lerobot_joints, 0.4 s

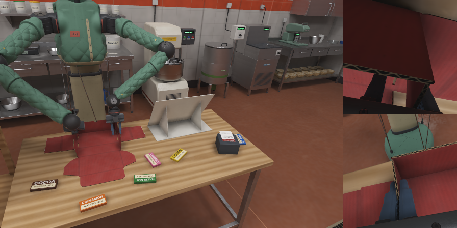R joints 75 28 -111 78 119 -88 47, 683 -123 55, -71 4 -70, 5 100 0, 2. L joints 80 34 -120 103 44 -55 90, 740 114 22, 37 -2 -93, 5 100 0, 35. Torso joints 852. Base. Camera 1964 -62 841, -80 36 -48, 38 92 6
{"right_j1.pos": 75.3, "right_j2.pos": 27.8, "right_j3.pos": -111.4, "right_j4.pos": 78.3, "right_j5.pos": 118.7, "right_j6.pos": -88.2, "right_j7.pos": 47.3, "right_grip.pos": 2, "left_j1.pos": 79.5, "left_j2.pos": 33.8, "left_j3.pos": -120.2, "left_j4.pos": 103.3, "left_j5.pos": 43.6, "left_j6.pos": -54.9, "left_j7.pos": 90.0, "left_grip.pos": 32, "t1.pos": 852.2, "forward.pos": 0.0, "left.pos": 0.0, "turn_left.pos": 0.0}

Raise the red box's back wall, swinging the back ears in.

{"right_j1.pos": 75.4, "right_j2.pos": 27.9, "right_j3.pos": -111.4, "right_j4.pos": 78.5, "right_j5.pos": 118.3, "right_j6.pos": -87.9, "right_j7.pos": 47.4, "right_grip.pos": 34, "left_j1.pos": 79.5, "left_j2.pos": 33.5, "left_j3.pos": -120.8, "left_j4.pos": 102.9, "left_j5.pos": 43.4, "left_j6.pos": -54.4, "left_j7.pos": 90.4, "left_grip.pos": 32, "t1.pos": 851.4, "forward.pos": 0.1, "left.pos": 0.0, "turn_left.pos": 0.0}
